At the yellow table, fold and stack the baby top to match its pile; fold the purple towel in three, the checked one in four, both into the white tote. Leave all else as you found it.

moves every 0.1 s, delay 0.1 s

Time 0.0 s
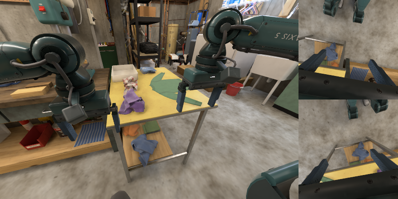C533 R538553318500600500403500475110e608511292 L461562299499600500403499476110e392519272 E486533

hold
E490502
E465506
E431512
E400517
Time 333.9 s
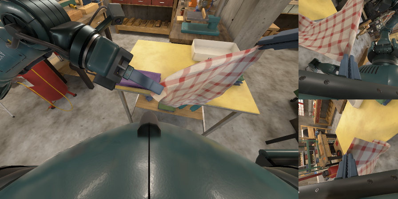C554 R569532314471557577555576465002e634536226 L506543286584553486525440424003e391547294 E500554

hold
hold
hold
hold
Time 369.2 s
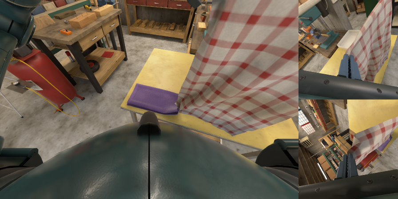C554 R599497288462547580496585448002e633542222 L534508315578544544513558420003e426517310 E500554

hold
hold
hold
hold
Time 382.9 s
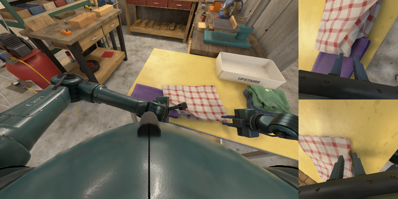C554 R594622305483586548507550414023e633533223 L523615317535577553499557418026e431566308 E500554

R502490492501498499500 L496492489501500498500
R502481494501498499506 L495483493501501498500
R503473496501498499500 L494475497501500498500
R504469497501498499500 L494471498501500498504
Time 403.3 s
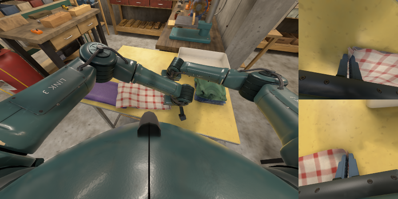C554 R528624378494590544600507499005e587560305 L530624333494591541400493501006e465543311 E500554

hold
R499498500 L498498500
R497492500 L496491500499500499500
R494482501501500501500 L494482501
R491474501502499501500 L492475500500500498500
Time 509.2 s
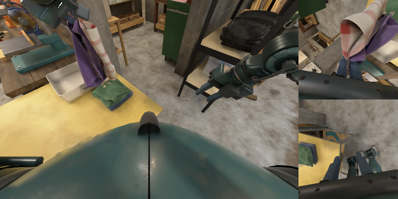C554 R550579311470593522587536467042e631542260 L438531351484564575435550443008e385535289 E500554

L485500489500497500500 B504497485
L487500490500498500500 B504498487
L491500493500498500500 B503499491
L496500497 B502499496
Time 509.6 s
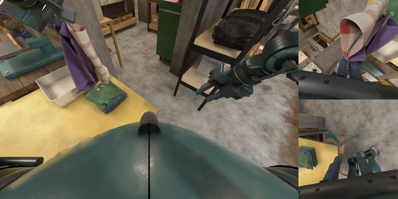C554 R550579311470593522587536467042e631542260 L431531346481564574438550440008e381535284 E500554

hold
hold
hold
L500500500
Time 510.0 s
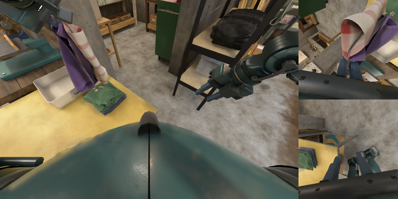C554 R550579311470593522587536467042e631542260 L430531345480565574438550439008e380535283 E500554

hold
hold
hold
hold
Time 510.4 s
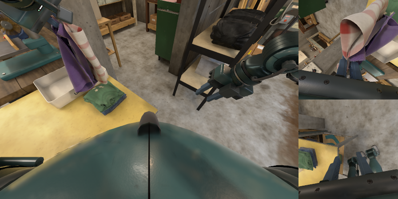C554 R550579311470593522587536467042e631542260 L431531345480565574438550439008e380535283 E500554

hold
L493500499499500500500e496495493
L485500499498499501500e490493486
L474500498497499502500e486494479
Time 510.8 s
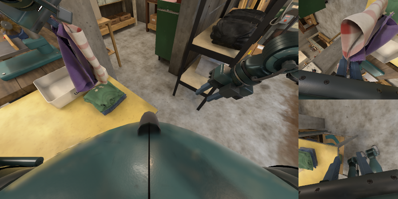C554 R550579311470593522587536467042e631542260 L429531345480565573438550439008e379534282 E500554

L466500497496499502500e484499475
L461500496496499502500e485503474
L461501496496499503500e488502476
L462501495495499503500
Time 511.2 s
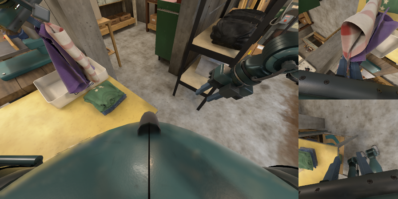C554 R550579311470593522587536467042e631542260 L416531344477568569438545435008e373533272 E500554

L463500495496498502500
L462501495496498502500
L462501494495499503500
L462501494495499503500
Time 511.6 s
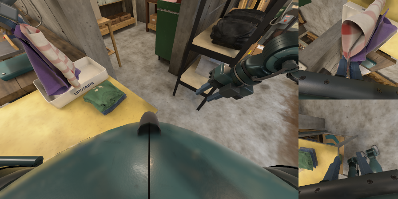C554 R551579311470593522587536467042e631542260 L399532342474572564438539431008e369534262 E500554

L463501493496498503500
L463501493496498503500
L463501493495499503500
L462501492495499503500
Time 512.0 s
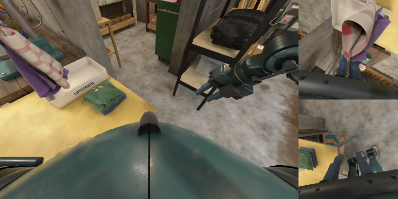C554 R550579311470593522587536467042e631542260 L383532339470575559438532428008e367534254 E500554

L462501491496499503500
L459501490496499503500
L457502489496499503500
L456503488495498503500
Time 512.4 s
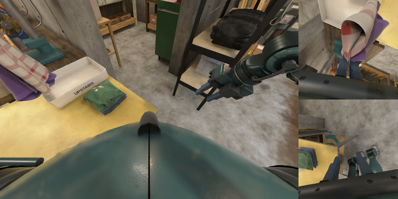C554 R550579311470593522587536467042e631542260 L366533336466578553438524425008e366534247 E500554

L457504487495498504500
L461504488496499504500
L466504490496499503500
L472505492495499503500
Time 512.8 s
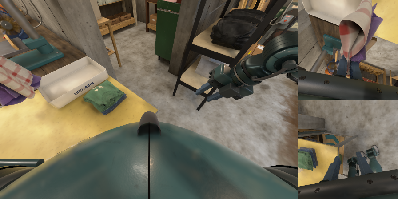C554 R550579311470593522587536467042e631542260 L347535330462579547439517423008e365534242 E500554

L479507495496499504500
L485510496496499504500
L489513497497500503500
L491518499497500502500
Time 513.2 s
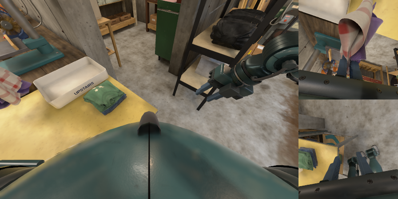C554 R551579311470593522587536467042e631542260 L337538328458580542439509421008e365534241 E500554

L493522499497500502500
L494526499496500503500
L496527499497500503500
L498522499498500502500
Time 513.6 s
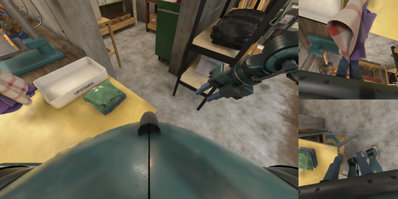C554 R551579311470593522587536467042e631542260 L334548327455581538439503421008e365534238 E500554

L499515498498500501500
L500507499
hold
hold
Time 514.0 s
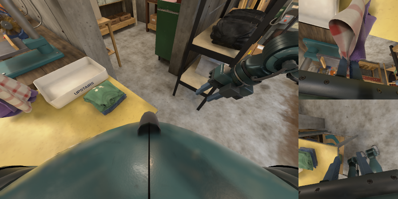C554 R551579311470593522587536467042e631542260 L333555327454581536439500421008e365534236 E500554

hold
hold
hold
hold
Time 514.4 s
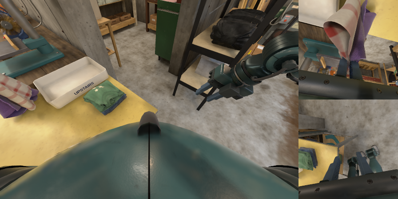C554 R550579311470593522587536467042e631542260 L333555327454581536439500421008e365534236 E500554

hold
hold
hold
hold
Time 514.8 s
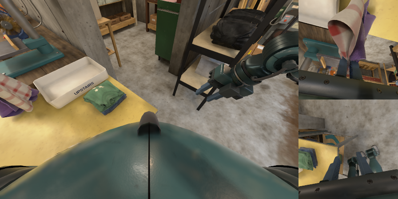C554 R550579311470593522587536467042e631542260 L333555327454581536439500421008e365534236 E500554

hold
hold
hold
hold
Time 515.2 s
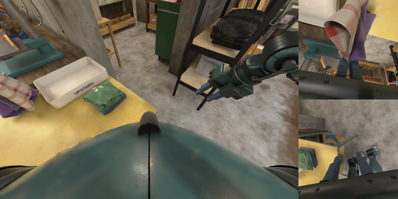C554 R550579311470593522587536467042e631542260 L333555327454581536439500421008e365534236 E500554

hold
hold
hold
hold
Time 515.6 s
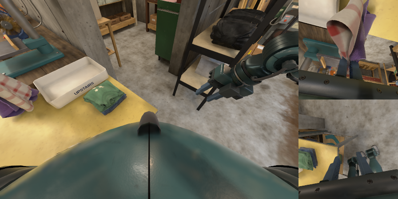C554 R550579311470593522587536467042e631542260 L333555327454581536439500421008e365534236 E500554

hold
hold
hold
hold
hold
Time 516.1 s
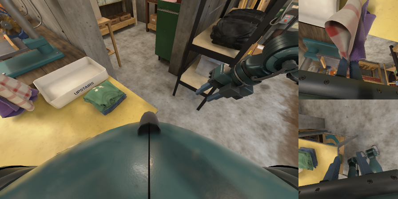C554 R550579311470593522587536467042e631542260 L333555327454581536439500421008e365534236 E500554

hold
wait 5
E503500
E521494
E551485
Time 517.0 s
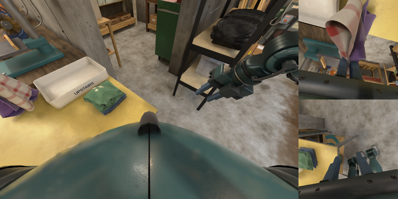C554 R551579310470593523587536467042e631542260 L333555328454581536438500421008e365534236 E500554

E584475
E611468
L501499500 E623464
E618466
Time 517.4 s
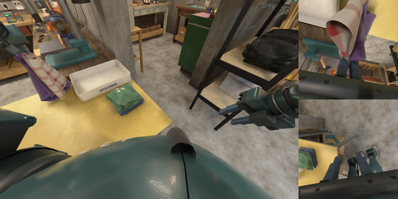C549 R571580291478593530574536443042e634543219 L368557371467581548418500443008e372535274 E517549

E596472
E560482
hold
hold
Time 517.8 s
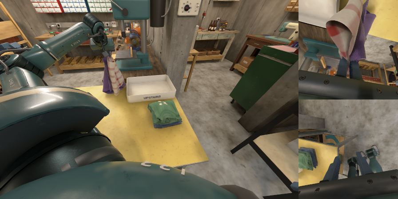C542 R590583253493593537542536417042e616546162 L441559412490581558401500483008e403538323 E542542

hold
hold
hold
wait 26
L501503501
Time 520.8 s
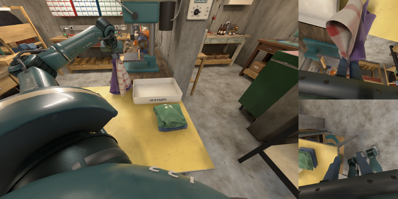C541 R591583250494593537539536415042e613546157 L448559414493581558401500487008e407538327 E545541

L502507501500500501500
L506512501500500502500
L510514501500500503500
L514513502500500504500
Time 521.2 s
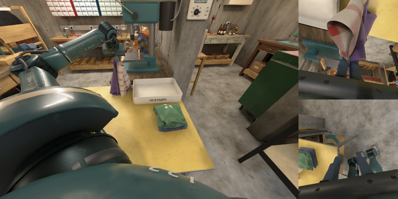C541 R591583250494593537539536415042e613546157 L450563415491581558401499487008e407538327 E545541

L517509502499500504500
L522506502499500504500
L525504502499500504500
L528504502499500505500
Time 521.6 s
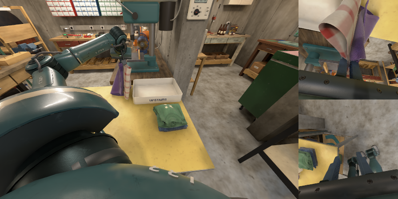C541 R591583250494593537539536415042e613546157 L458567416487581557401493487008e412540332 E545541

L529503503499500505500
L529504503499500504500
L527506502499500503500e523502514
L526508501498500503500
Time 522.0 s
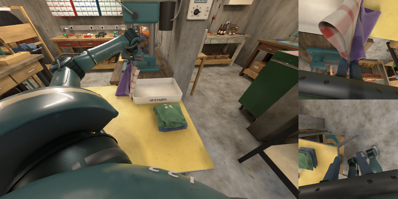C541 R591583249494593537539536415042e613546157 L471569417482581555402487487008e423544340 E545541

L526509502499501503500
L525511502499501503500
L525512502499500502500
L525512501499500502500
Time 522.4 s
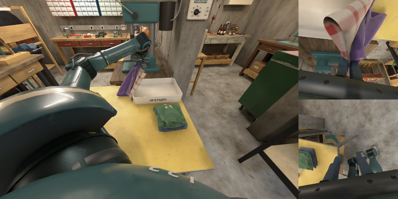C541 R591583250494593537539536415042e613546157 L482573418479582554402482488008e433545344 E545541

L524513501498501502500
L518510501499501502500
L512507501
L506503500500500501500
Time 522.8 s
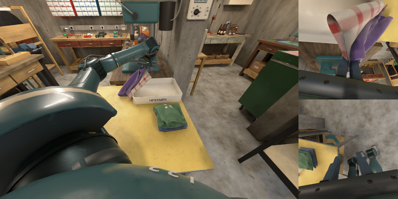C541 R591583249494593537539536415042e613546157 L491578418477582553403480489008e442547347 E545541

hold
hold
L500500500
hold
hold
hold
L500500500
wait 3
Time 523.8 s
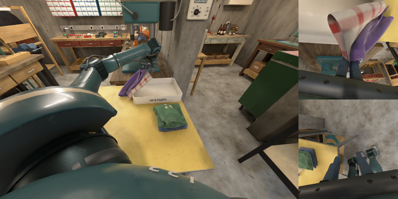C541 R591583250494593537539536415042e613546157 L492579418477582553403479489008e443548348 E545541

hold
L500500500
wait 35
L503503499499500500500
L508506499498500500500
L514511499497499500500
L517515499496499500500
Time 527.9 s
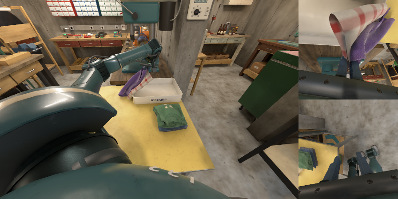C541 R591583250494593537539536415042e613546157 L495581418477583551403479489008e445548348 E545541

L519517499496499500500
L519517500496499500500
L519516500496500499500
L519517500495500499500
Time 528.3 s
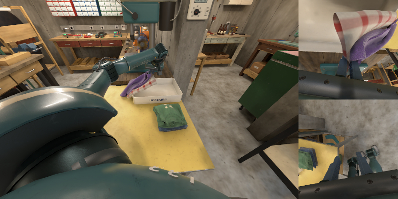C541 R591583250494593537539536415042e613546157 L503588418476586545403479488008e453550349 E545541

L519517500496499499500
L519517500496499499500
L519517500496499499500
L519517501496499498500
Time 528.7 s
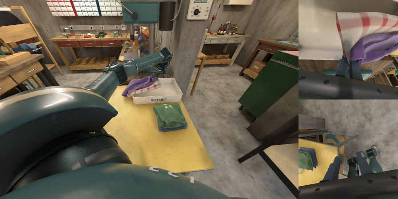C541 R591583250494593537539536415042e613546157 L512596418477590538403480489008e466553349 E545541

L518517501496500498500
L517516501497500498500
L514512501498499499500
L510508501498500499500
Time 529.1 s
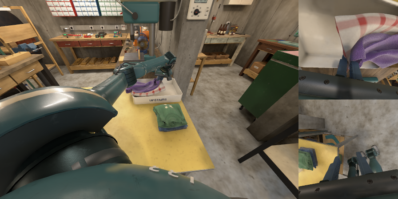C541 R591583250494593537539536415042e613546157 L519603419479592533402482488008e476554348 E545541

L505504501
L501501500
hold
hold
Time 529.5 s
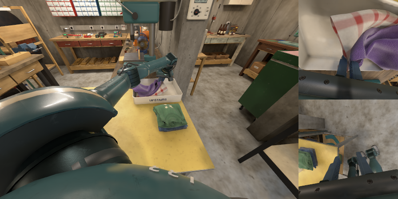C541 R591583250494593537539536415042e613546157 L520604419480592533402483489008e478554348 E545541

hold
hold
hold
hold
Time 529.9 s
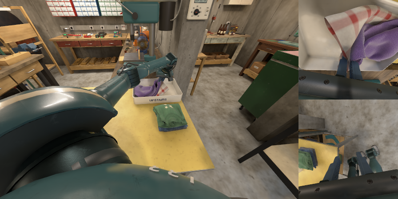C541 R591583250494593537539536415042e613546157 L520604419480593532402483489008e477554348 E545541

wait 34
L503502501500500499500
L507506502500500497500
L512510502501500494500
L515513503502501492500
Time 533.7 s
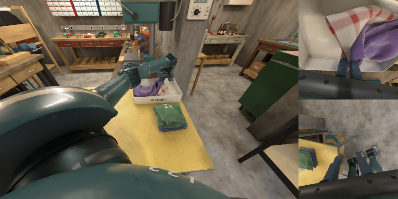C541 R591583250494593537539536415042e613546157 L522606419482593532402485489008e478555348 E545541

L516514503502501492500
L516513503502501491500
L515512503502501491500
L514512503502501492500
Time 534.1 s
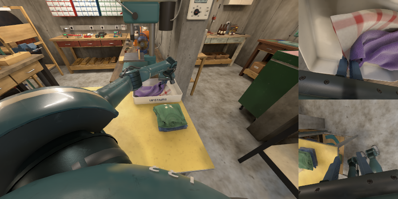C541 R591583250494593537539536415042e613546157 L529611420494593535401498490008e479558347 E545541

L514511503502500492500
L513510503502500493500
L512510503502500493500
L512509503502500493500
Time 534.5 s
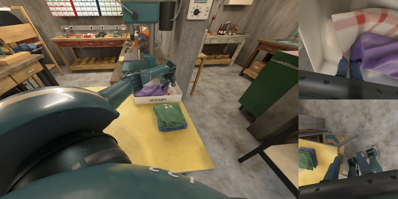C541 R591583250494593537539536415042e613546157 L534616422505592538401509490008e481560346 E545541

L509507503502500495500
L506505502502500497500
L503502501501500498500
hold
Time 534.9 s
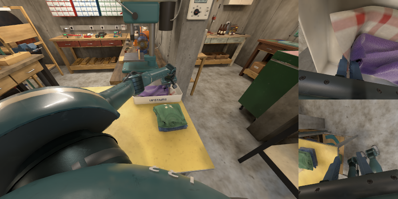C541 R591583250494593537539536415042e613546157 L538620423511591540402516490008e482562345 E545541

hold
hold
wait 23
L500500500500500499510
L500501500500500499508
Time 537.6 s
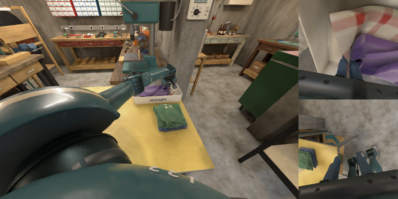C541 R591583250494593537539536415042e613546157 L539620423512591541402517490008e482562345 E545541

L500502500500500500513
L501502500
L503501500
L505500499
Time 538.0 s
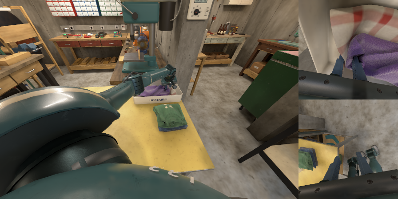C541 R591583250494593537539536415042e613546157 L539620423512591541402517490025e482562345 E545541

L507500497500500499500
L510500495501500498500
L512500493501500498500
L511498492501500498500
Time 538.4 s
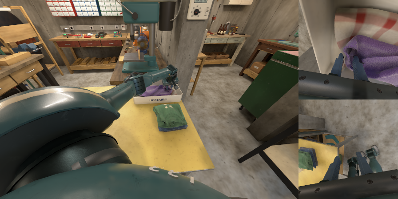C541 R591583250494593537539536415042e613546157 L542620422513590541402519491025e483563344 E545541

L510497491501500498500
L506494489501500498500
L505491487500500498500
L503486488500500498500
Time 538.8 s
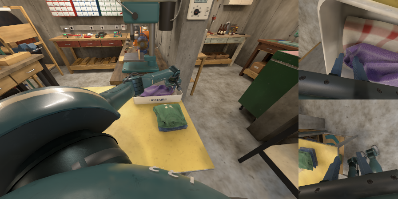C541 R591583250494593537539536415042e613546157 L546618417516589543403522491025e479564345 E545541

L503480488499500498504
L499470488497501498500
L495461488495501499503e487489505
L490459489494501501500
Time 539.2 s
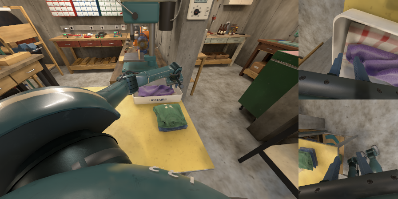C541 R591583250494593537539536415042e613546157 L547610412519589541403524491029e474562347 E545541

L487463492493501502504
L481467494492501504500
L475470494491501505503
L467473495490501506500
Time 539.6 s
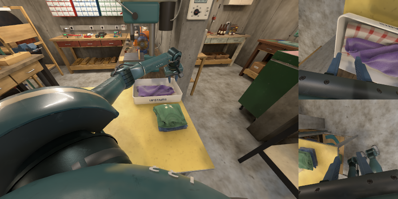C541 R591583250494593537539536415042e613546157 L541593408517593532403521490036e470555349 E545541

L462476495490501506504
L456478494490501506500
L454482494491501505500
L462487496493501504500
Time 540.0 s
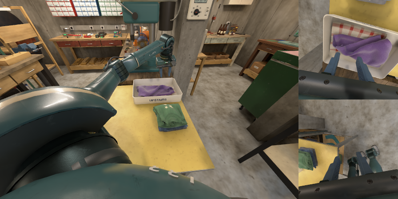C541 R591583250494593537539536415042e613546157 L522581405508598516401510490043e460548350 E545541

L473493497495501503500
L486498498497500502500
hold
hold
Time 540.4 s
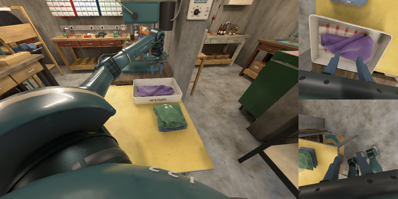C541 R591583250494593537539536415042e613546157 L512578404505599509401506491043e456547350 E545541

hold
L500503500501502500500
L499506498501505500500
L497511496501509501500
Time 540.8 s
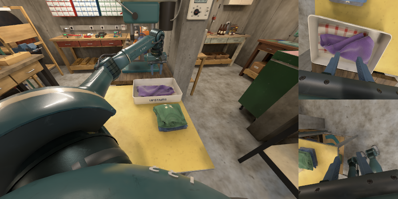C541 R591583250494593537539536415042e613546157 L512579404505599510400506492043e456547350 E545541

L497515495502512501500
L496517494502513500500
L496517494502513500500
L496516494502512500500
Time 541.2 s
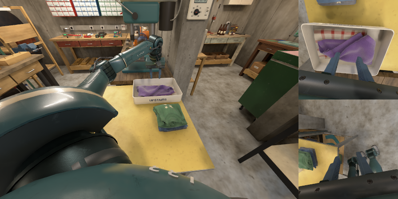C541 R591583250494593537539536415042e613546157 L510586402506599512401505510043e451550349 E545541

L497516494502513500500
L496517494502513500500
L496517494502513500500
L497517494502513500500
